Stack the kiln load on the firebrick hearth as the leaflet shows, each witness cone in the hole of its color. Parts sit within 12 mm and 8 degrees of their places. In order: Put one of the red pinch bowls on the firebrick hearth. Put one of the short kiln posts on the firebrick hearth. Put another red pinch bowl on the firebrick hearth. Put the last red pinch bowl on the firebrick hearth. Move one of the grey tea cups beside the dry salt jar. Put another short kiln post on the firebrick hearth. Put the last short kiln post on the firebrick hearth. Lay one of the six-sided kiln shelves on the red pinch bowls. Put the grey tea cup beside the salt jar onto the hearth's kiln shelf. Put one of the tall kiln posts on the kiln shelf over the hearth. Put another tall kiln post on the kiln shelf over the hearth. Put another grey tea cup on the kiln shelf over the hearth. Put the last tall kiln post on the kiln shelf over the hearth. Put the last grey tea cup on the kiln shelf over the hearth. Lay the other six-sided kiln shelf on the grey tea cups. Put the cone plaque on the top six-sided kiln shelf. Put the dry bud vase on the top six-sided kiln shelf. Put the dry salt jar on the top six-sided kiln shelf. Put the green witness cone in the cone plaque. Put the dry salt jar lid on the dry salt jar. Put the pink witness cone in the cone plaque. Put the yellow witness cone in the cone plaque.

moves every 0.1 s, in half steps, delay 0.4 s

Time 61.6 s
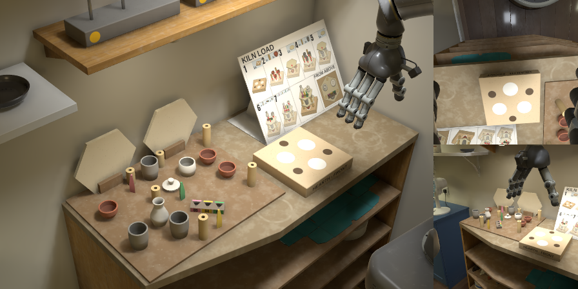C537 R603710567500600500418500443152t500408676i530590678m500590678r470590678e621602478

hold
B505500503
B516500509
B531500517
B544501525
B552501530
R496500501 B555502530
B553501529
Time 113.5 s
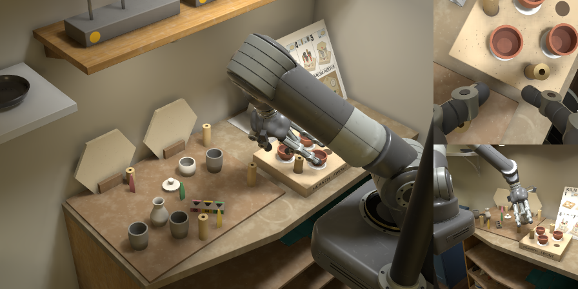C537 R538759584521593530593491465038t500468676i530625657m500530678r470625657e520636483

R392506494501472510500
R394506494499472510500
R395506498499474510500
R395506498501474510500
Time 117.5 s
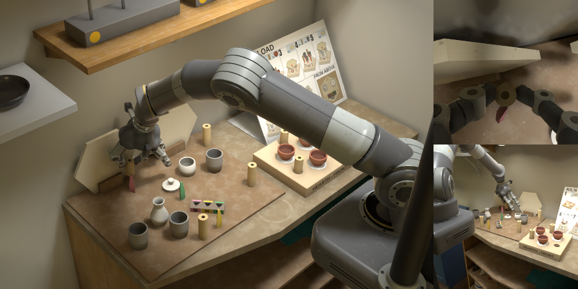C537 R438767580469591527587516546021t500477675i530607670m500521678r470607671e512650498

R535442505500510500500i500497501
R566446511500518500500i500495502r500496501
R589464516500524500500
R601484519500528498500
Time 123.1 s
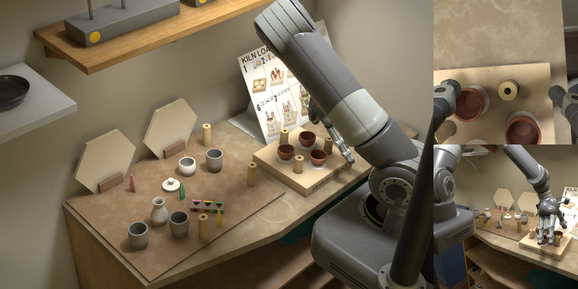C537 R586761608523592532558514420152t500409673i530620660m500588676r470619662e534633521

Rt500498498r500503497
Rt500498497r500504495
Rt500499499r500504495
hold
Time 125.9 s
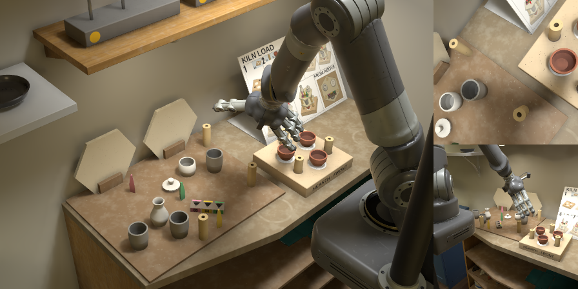C537 R524741586485581557595528486152t500380656i530619660m500617661r470615665e558607491

R425516468521470493500r500506494e457520498
R427516469523470493500r500505495e450526491
R428516471523472493500r500506494
R427516469525474493500r500505495
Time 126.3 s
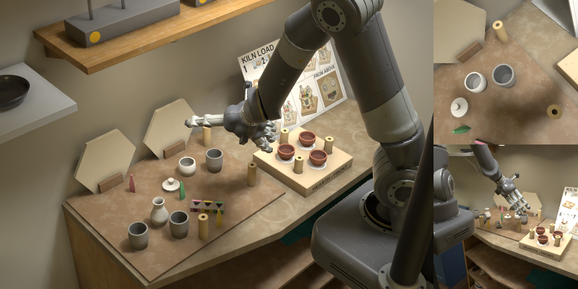C537 R506743579472573563596526514152t500380656i530619660m500617661r470615665e553609493

R430516471527476490500r500506494
R432518471527478490500r500505495
R432518471529478490500r500506494
R434518473529478490500r500505495
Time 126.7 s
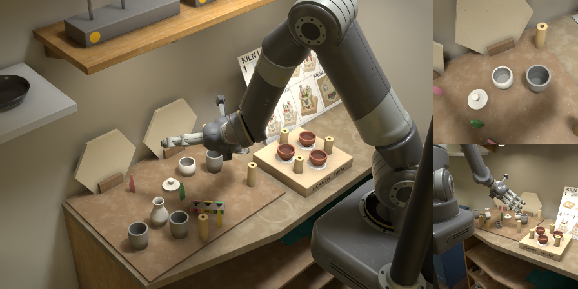C537 R491746573463565567592517535152t500380656i530619660m500617661r470615665e545614491

R436518472531480488500r500506494
R436520472531484488500r500505495
R436520472531486488500r500506494e447568436
R436520472533486488500r500505495
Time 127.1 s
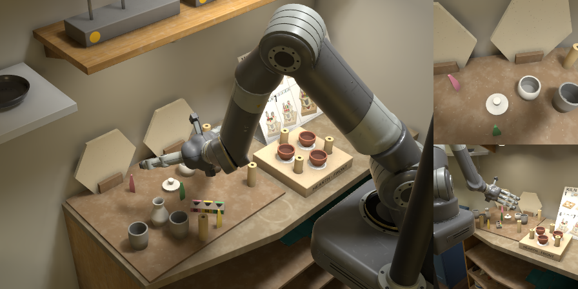C537 R476750566455553572585500553152t500380656i530619660m500617661r470615665e531623483

R436520474533488488500r500506494
R429524485533488488500r500505495
R419528501531490488500r500506494
R415530526525492491500r500505495
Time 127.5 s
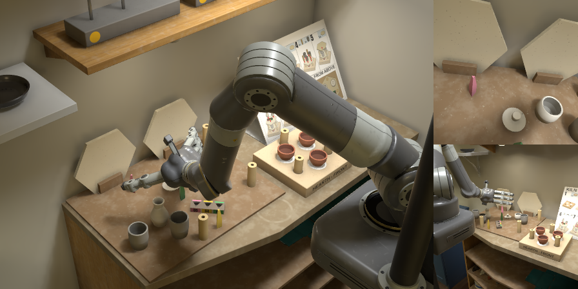C537 R461754561450541576576479562152t500380656i530619660m500617661r470615665e519636472

R418528547515494494500r500506494
R435522555508496497500r500505495
R452514549r500506494
R474506532r500505495
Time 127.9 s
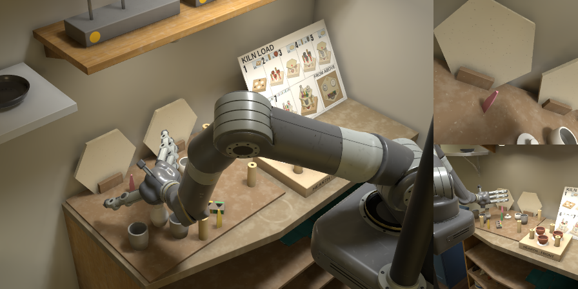C537 R445759557446527580567457560152t500380656i530619660m500617661r470615665e510654461

R492502513r500506494
Rr500505495
Rr500506494
Rr500505495
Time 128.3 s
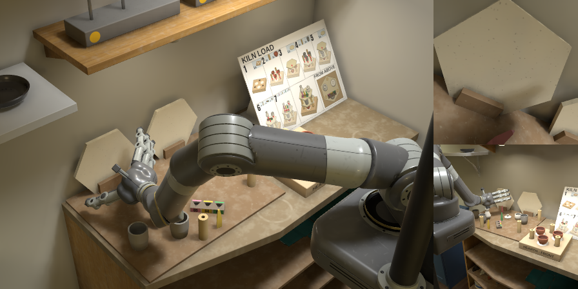C537 R429764568445522580564450558152t500380656i530619660m500617661r470615665e503668468

Rr500506494
R500498502r500506494
Rr500504495
Rr500504495
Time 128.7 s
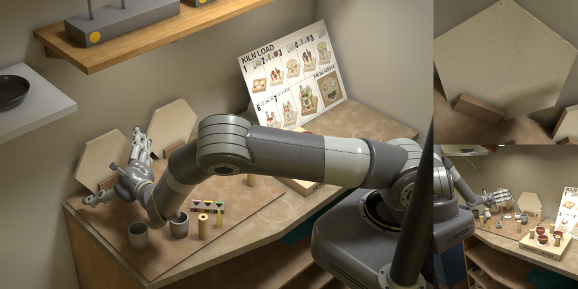C537 R429764569445522580564450558152t500380656i530619660m500617661r470615665e503668469

Rr500504495
Rr500506494
Rr500505495
Rr500506494
Rr500505495
Rr500506494
Rr500505495
Rr500506494
Rr500505495
Rr500506494
Rr500505495
Rr500506494
Rr500505495
Rr500506494
Rr500505495
Rr500506494
Rr500505495
Rr500506494
Rr500505495
Rr500506494
Rr500505495
Rr500506494
Rr500505495
Rr500506494
Rr500506494
Rr500505495
Rr500504495
Rr500504495
Rr500505495
Rr500506494
Rr500505495
Rr500506494
Rr500505495
Rr500506494
Rr500505495
Rr500506494
Rr500505495
Rr500506494
Rr500505495
Rr500506494
Rr500505495
Rr500506494
Rr500505495
Rr500506494
Rr500505495
Rr500506494
Rr500505495
Rr500506494
Rr500505495
Rr500506494
Rr500505495
Rr500506494
Rr500506494
Rr500504495
Rr500504495
Rr500504495
Rr500506494
Rr500505495
Rr500506494
Rr500505495
Rr500506494
Rr500505495
Rr500506494
Rr500505495
Rr500506494
Rr500505495
Rr500506494
Rr500505495
Rr500506494
Rr500505495
Rr500506494
Rr500505495
Rr500506494
Rr500505495
Rr500506494
Rr500505495
Rr500506494
Rr500505495
Rr500506494
Rr500506494
Rr500505495
Rr500506494
Rr500504495
Rr500504495
Rr500504495
Rr500506494
Rr500505495
Rr500506494
Rr500505495
Rr500506494
Rr500505495
Rr500506494
Rr500505495
Rr500506494
Rr500505495
Rr500506494
Rr500505495
Rr500506494
Rr500505495
Rr500506494
Rr500505495
Rr500506494
Rr500505495
Rr500506494
Rr500505495
Rr500506494
Rr500506494
Rr500505495
Rr500504495
Rr500504495
Rr500505495
Rr500506494
Rr500505495
Rr500506494
Rr500505495
Rr500506494
Rr500505495
Rr500506494
Rr500505495
Rr500506494
Rr500505495
Rr500506494
Rr500505495
R493502509r500506494
R485504520r500505495
R478508529r500506494
R474508532t500504504i500495502m500497502r500496500
R473508528
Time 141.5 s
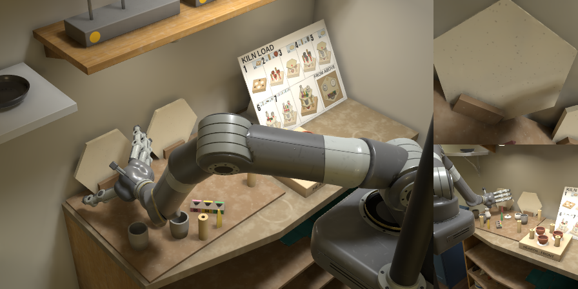C537 R428764569445522580564450558152t500380656i530619660m500617661r470615665e503669470

R477506525r500499498
R486506516500500500500r500503496
R495500507m500499500
hold
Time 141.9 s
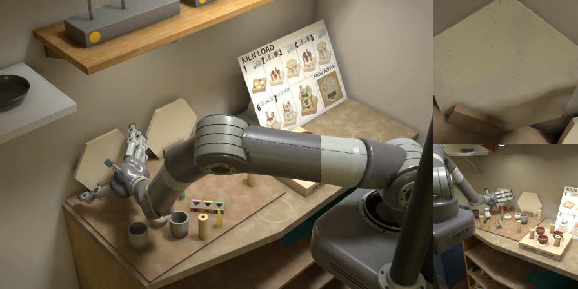C537 R423765576445522580564450558152t500382657i530616662m500616661r470613666e502673475

Rt500504503i500497502m500498501r500499500
Rt500506505i500495504m500495503r500496502
Rt500506505i500495504m500495504r500496503
Rt500506504i500494504m500495503r500496503
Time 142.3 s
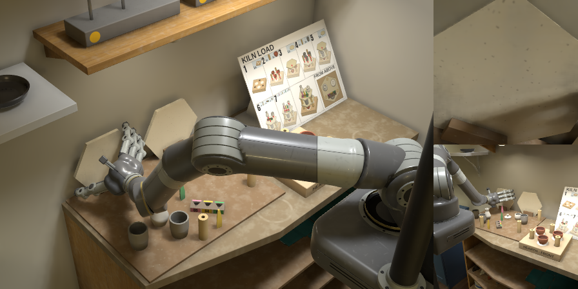C537 R420767578445522580564450558152t500384660i530613663m500614663r470613663e501675476

Rt500506504i500494504m500494504r500494504
Rt500505504i500495504m500494504r500494505
Rt500503502i500496503r500495504
Rt500503503i500496503m500497503r500495504
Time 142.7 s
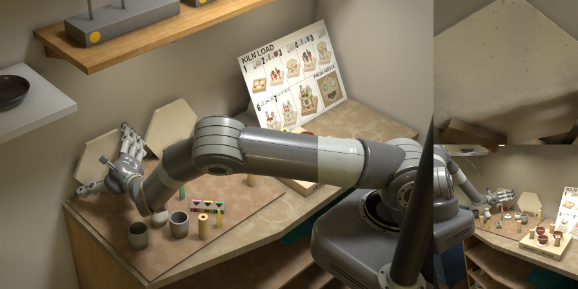C537 R420766578445522580564450558152t500389663i530609666m500610665r470611665e501675476

Rt500499500i500500499m500497503r500493504
Ri500501499m500496503r500494504
Rm500494503r500494503
Rt500507504m500498501r500499500
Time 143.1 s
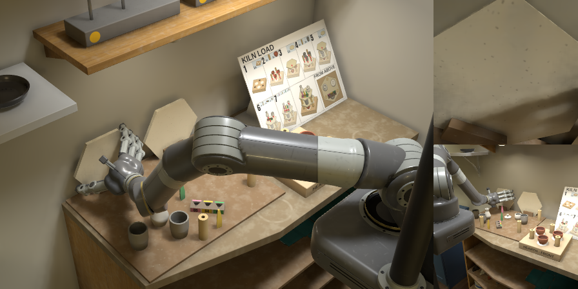C537 R421766578445522580564450558152t500394667i530604670m500604669r470605669e501675476

Rt500518509i500494503m500494503r500494502
Rt500529513i500488506m500488505r500489505
Rt500533513i500485507m500483507r500483507
R500488502t500531512m500482507r500482507
R498474502i500487506
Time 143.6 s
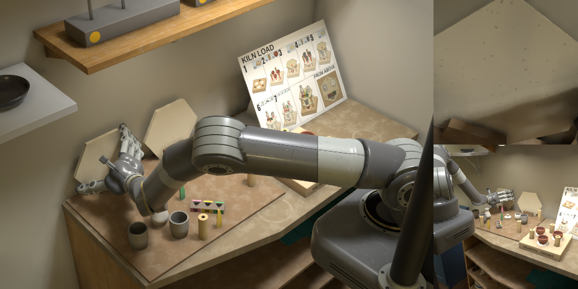C537 R421766578445522580564450558152t500394668i530604669m500600672r470599673e501675476

R498462502
R500456502
R500458502
R500462500
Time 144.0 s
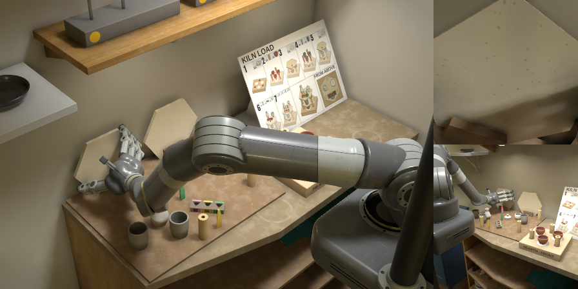C537 R421766578445523580564450558152t500398670i530601671m500600672r470598673e502673476

R500474500
hold
Rt500529511i500488505
hold
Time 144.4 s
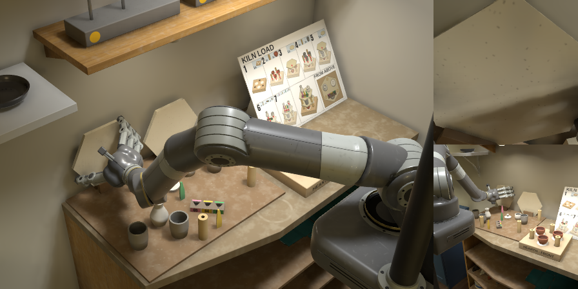C537 R421758578445523580564450558152t500398670i530601671m500600672r470598673e503666476

hold
hold
hold
R502498498
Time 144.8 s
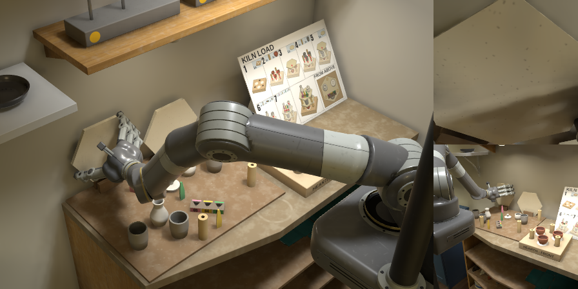C537 R420756578445522580564450558152t500398670i530600671m500599672r470598673e504666475

hold
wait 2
R502486500
R502474500
R504458499
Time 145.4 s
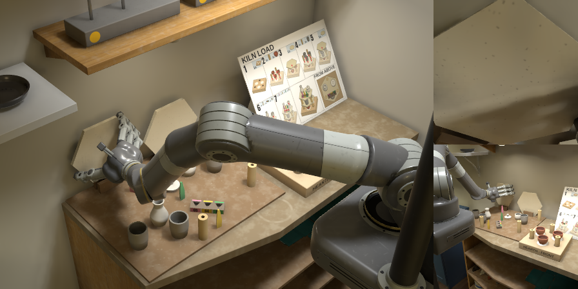C537 R420756578445522580564450558152t500397670i530600671m500599672r470598673e504666475

R510452503498500498500i500490505m500483507r500482507
R533454508489502495500
R560462512481504492500
R579476516477504491500
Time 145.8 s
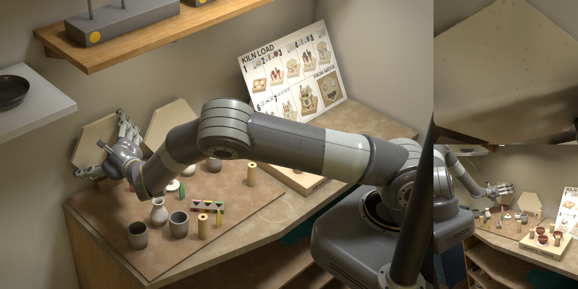C537 R421751578445522580564450558152t500397670i530600671m500599672r470598673e505662475

R587492519473504492500
R589502520472504490500
R591500520472504490500
R591500518472504490500
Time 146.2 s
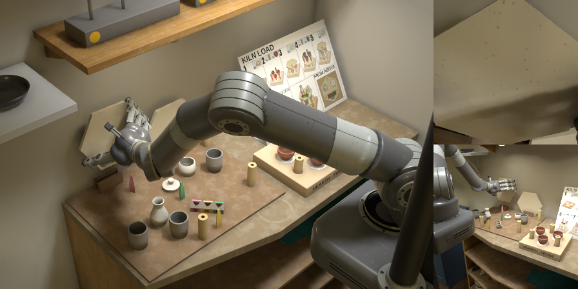C537 R430744580447532579563453562152t500397670i530601671m500599672r470598673e510650477

R591500518472506490500
R589504518472506488500t500528511i500489505r500481507
R589502518472506488500
R589502518472506488500
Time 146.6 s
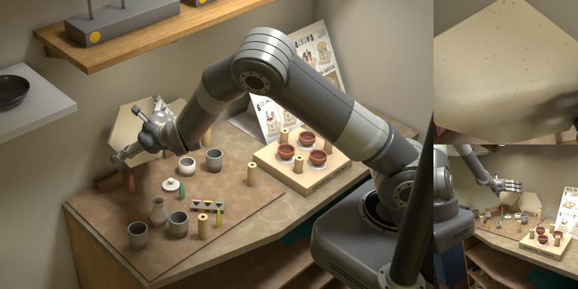C537 R449744584452551572562462569152t500397670i530601671m500599672r470598673e521634486

R589502518472506488500
R589502518474506487500
R589502518474506487500
R589502518474508487500
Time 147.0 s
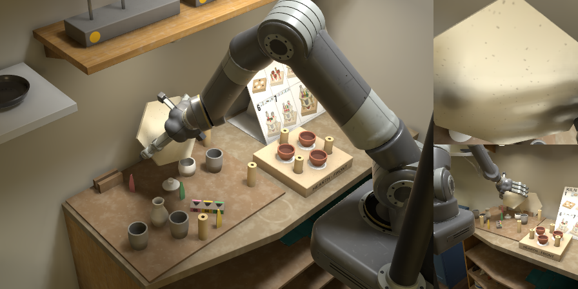C537 R471746588461570560562472573152t500397670i530601671m500599672r470598673e537621498

R589502518474508487500
R589504518474506485500
R589504518474506485500e524496531
R589504518474508485500
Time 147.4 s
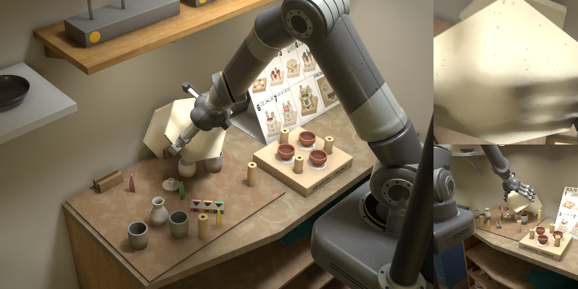C537 R489747592470582548563479575152t500397670i530601671m500599672r470598673e545616504

R589504518476508485500
R589504518476508485500
R587504517476508485500
R589506518476506485500t500527511m500482508r500480508
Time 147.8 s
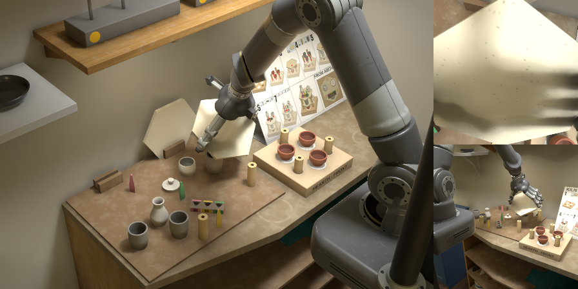C537 R508748595481593533565487575152t500397670i530601671m500599672r470598673e552614510

R589506516476506483500
R589506516478508483500
R587506517478508483500
R587506517478506483500
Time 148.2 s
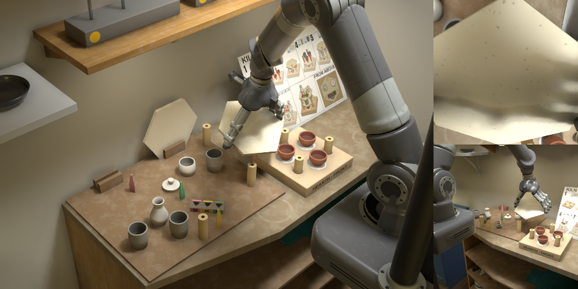C537 R528750599492598516568493573152t500398670i530601671m500599673r470598673e555615516

R587506519478506483500
R585512517478506485500
R576520512480506487500
R551536507487504490500
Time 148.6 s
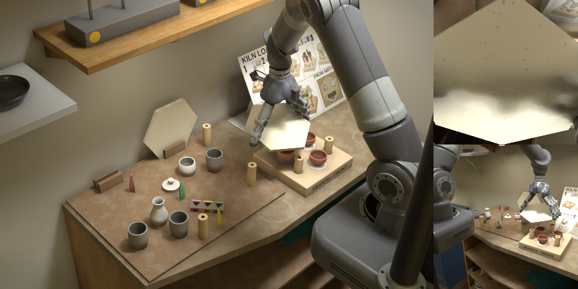C537 R548752602505600498571498570152t500397670i530600671m500599673r470597674e555620525

R525550505
R506548501500500498500
R500536500
R500524500
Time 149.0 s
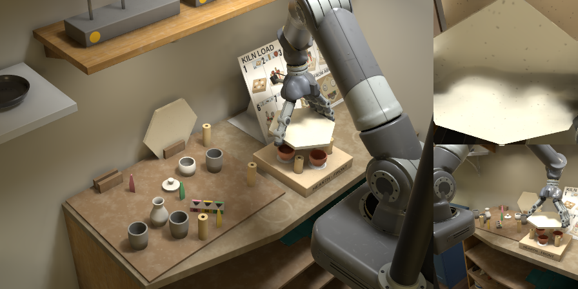C537 R566757605516597482574501567152t500397670i530600671m500599673r470598674e555630539

R500520498t500520509i500492504m500486506r500485506
R500510498500500500500t500506503i500497501m500495502r500495502
Rt500499500i500501500m500501500r500501500
Rt500498499i500502499m500502499r500502499
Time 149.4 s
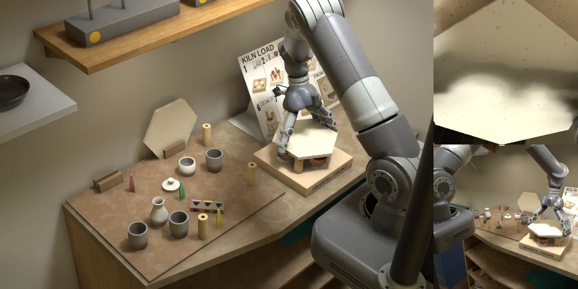C537 R567766605517597481574500567152t500397670i530600671m500599673r470597674e553635543

Rt500498498i500503498m500503498r500503498
Rt500497497i500504497m500503497r500504497
Rt500488489i500515490m500513490r500515489
Rt500486488m500516489r500517488
Rt500489491
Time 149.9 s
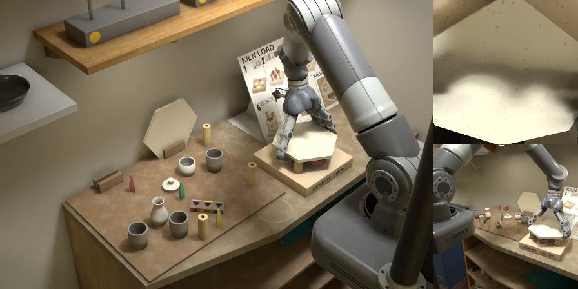C537 R567768605517597481574500567152t500394668i530603670m500602672r470600673e552636544

hold
Rt500498498
hold
hold
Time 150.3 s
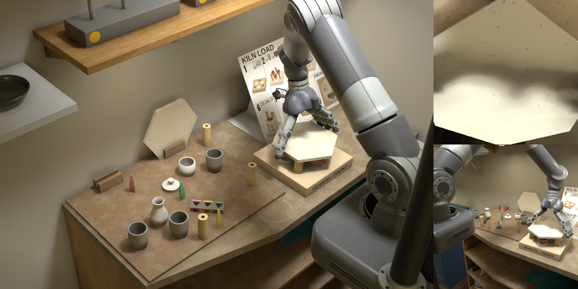C537 R567768605517597481574500567152t500384659i530616662m500615662r470615663e553636544

hold
R500476500
R500450500
R500440500
R500448498
R500470500
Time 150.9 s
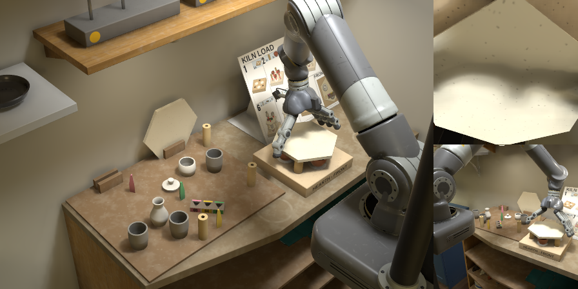C537 R567768605517597481574500567152t500380656i530617661m500619660r470617661e553635543

R500490500
hold
hold
R500500500
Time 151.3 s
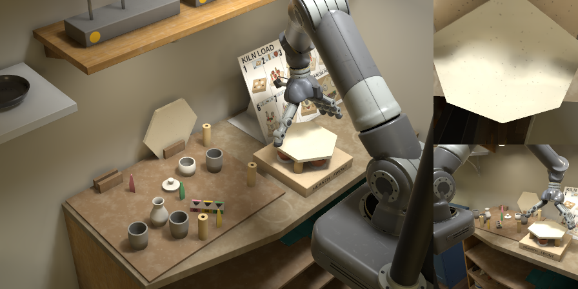C537 R567757605516597482574500567152t500380656i530617661m500619660r470617661e555630539

hold
Rt500501501i500502499m500499501r500502499
Rt500507507i500503498m500492506r500504498
Rt500517514i500504498m500482512r500504498
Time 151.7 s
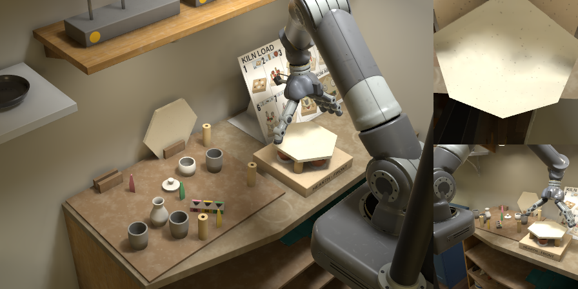C537 R567755605517597481574500567152t500380656i530617661m500619660r470617661e555630539

Rt500523518i500501501m500476516r500505498
Rt500522515i500504498m500479513r500503499
Rt500515509i500503498m500487507r500502499
Rt500508504
hold
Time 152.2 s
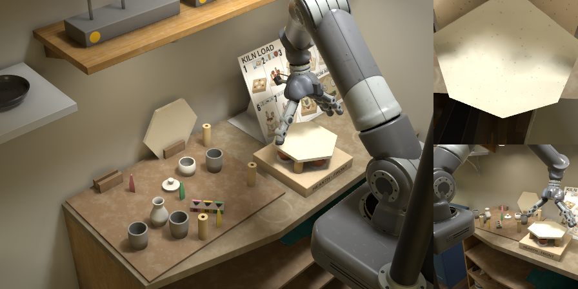C537 R567755605517597481574500567152t500393667i530622659m500603671r470623658e555630539

hold
R496480499t500509500m500491500
R486464498502498502500t500512500m500488500
R457476494505492507500t500511500m500489500
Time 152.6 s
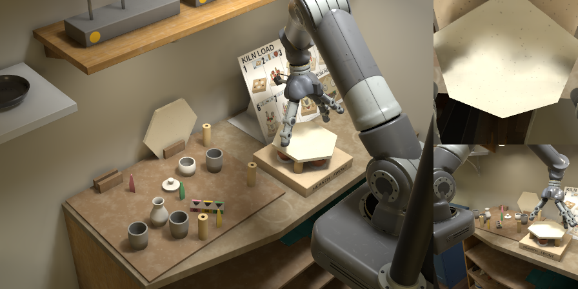C537 R567755605517597481574500567152t500407676i530624657m500590678r470625657e555630539

R426498490508488511500t500509499m500489499
R410512488510486513500t500508500m500489500
R406518488512484515500t500507500m500489500
R407520486512484515500t500507500m500488500
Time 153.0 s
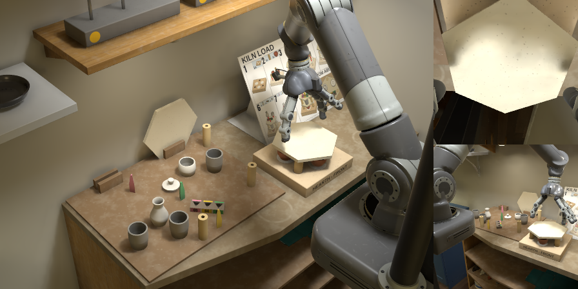C537 R563751604515598483573501569137t500418676i530624657m500578678r470625657e555626535

R406518488512484515500t500507500m500488500
R406518488512486515500t500507499m500488500
R408518488510486517500t500508499m500488500
R407518486510484517500t500508499m500488500
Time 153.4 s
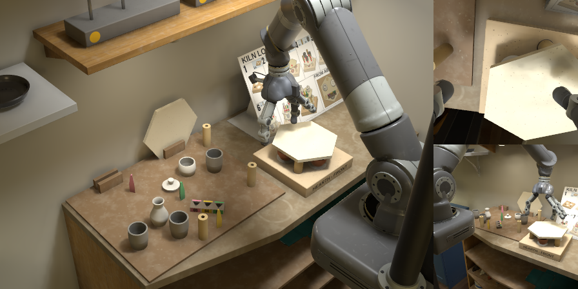C537 R542754602506600492564502577115t500427676i530624657m500565678r470625657e552625530

R408518488512484517500t500509500m500489500
R410520488512486515500t500510500m500495500
R414518489510488515500t500510500m500496500
R430514491508490513500t500510500
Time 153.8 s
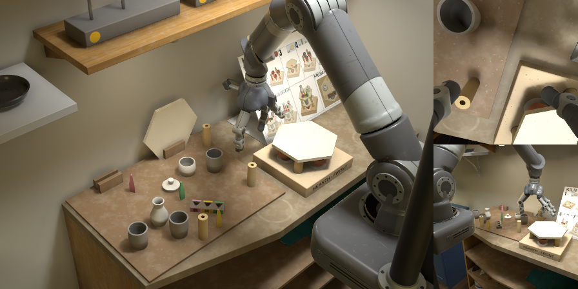C537 R524758600497600500556502583094t500434676i530624657m500552678r470625657e550625528

R451510494507492509500t500510500
R475504497t500503500i500500501m500494499
Rt500511499i500496504m500481496r500497503
R500500500500500502500t500501500i500500501m500499500r500500499
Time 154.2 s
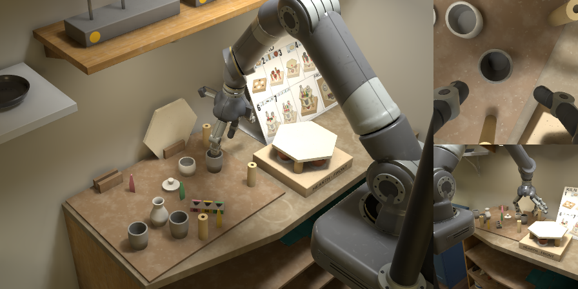C537 R503762597485599507545501589074t500446676i530624657m500543678r470625657e546627527

Rt500504500i500501499m500506501r500500499
R502504502t500503500m500508502r500502498
R502522502t500504500
R500542500i500503497
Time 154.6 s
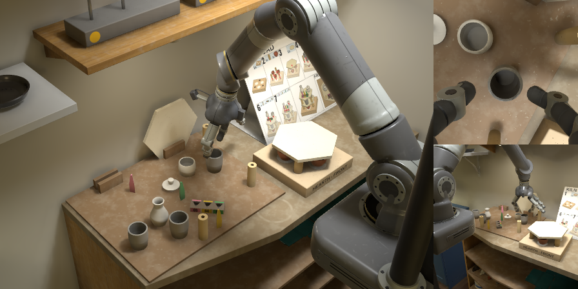C537 R499763596483598508544500590054t500454675i530623659m500532676r470623659e545627527

R500550500
R498546500t500504500i500503497m500496500
R500530498t500505500m500495500
Rm500495500
